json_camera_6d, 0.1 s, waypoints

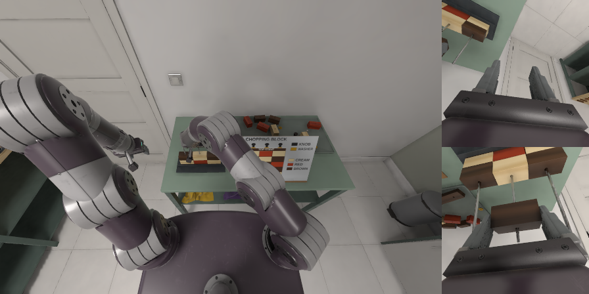R -130 -21 864, 0 5 100, -100 2 0, 85. L -359 27 697, -11 26 96, -96 24 -17, 56. Base. Head 0 54. Camera 941, 0 -58 -81
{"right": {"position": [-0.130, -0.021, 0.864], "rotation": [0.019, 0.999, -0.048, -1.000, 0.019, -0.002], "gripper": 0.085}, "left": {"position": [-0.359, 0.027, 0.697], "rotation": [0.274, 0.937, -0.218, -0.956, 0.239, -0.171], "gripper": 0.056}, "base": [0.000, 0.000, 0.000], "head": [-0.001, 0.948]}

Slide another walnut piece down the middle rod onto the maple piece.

{"right": {"position": [-0.130, 0.011, 0.908], "rotation": [0.042, 0.999, -0.008, -0.999, 0.042, 0.025], "gripper": 0.075}, "left": {"position": [-0.358, 0.027, 0.697], "rotation": [0.277, 0.936, -0.218, -0.955, 0.242, -0.174], "gripper": 0.056}, "base": [0.000, 0.001, 0.000], "head": [0.016, 0.950]}
